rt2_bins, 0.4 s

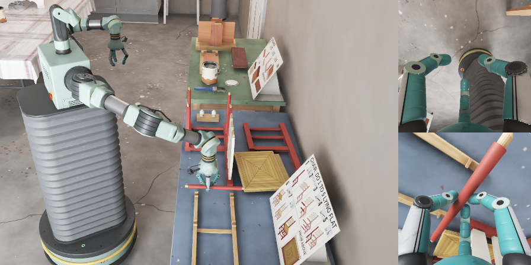R 438 -604 65, 2 -1 -100, 50 87 0, 16, tips 0 -21 146, 11 8 144, -12 8 143. L 403 439 253, -1 0 -100, 87 -50 -1, 53, tips 0 34 147, 30 -17 146, -30 -17 146. Base. Camera -274 -1742 1244, 42 72 -56, 87 -49 2

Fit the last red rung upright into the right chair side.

0 131 125 156 91 65 134 252 128 128 128 129 127 128 128 128 128 128 128 128 128 128 128 159 128 128 128 128 128 128 128 128 128 128 128 128
